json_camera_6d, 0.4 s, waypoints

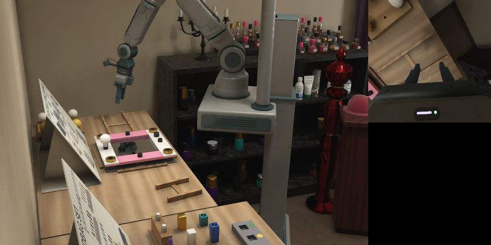R -287 -107 2060, -20 90 39, 16 -36 92, 50. Base. Camera 760, 0 -93 -37
{"arm": {"position": [-0.287, -0.107, 2.060], "rotation": [-0.965, -0.252, 0.073, 0.164, -0.362, 0.918], "gripper": 0.050}, "base": [0.000, 0.000, 0.000]}

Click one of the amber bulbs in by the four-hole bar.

{"arm": {"position": [-0.287, -0.106, 2.058], "rotation": [-0.962, -0.258, 0.084, 0.178, -0.362, 0.915], "gripper": 0.050}, "base": [0.064, -0.002, -0.054]}
